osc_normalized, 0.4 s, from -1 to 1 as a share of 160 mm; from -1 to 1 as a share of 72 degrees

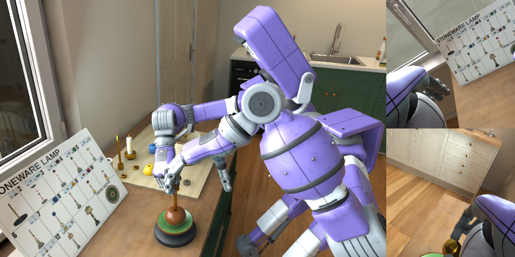R 478 6 172, -24 16 -96, 56 83 0, 12, tips 18 28 107, 18 64 108, 6 45 65, -10 42 58. L 493 230 362, 0 0 -100, -91 42 0, 96, tips 15 12 123, 21 -106 124, 4 -106 125, -13 -107 122. Base. Camera 675 669 722, -31 -84 -44, -94 34 3

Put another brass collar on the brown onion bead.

[-0.008, 0.004, -0.267, 0.045, 0.075, 0.001, 1.00, 0.000, 0.000, 0.000, 0.000, 0.000, 0.000, 0.000, 0.000, 0.000, 0.000, 0.000, 0.000, 0.000, 0.000, 0.000, 0.000, 0.000, 0.000, -1.00, 0.000, 0.000, 0.000, 0.000, 0.000, 0.000, 0.000, 0.000, 0.000, 0.000, 0.000, 0.000, 0.000, 0.000, 0.000]
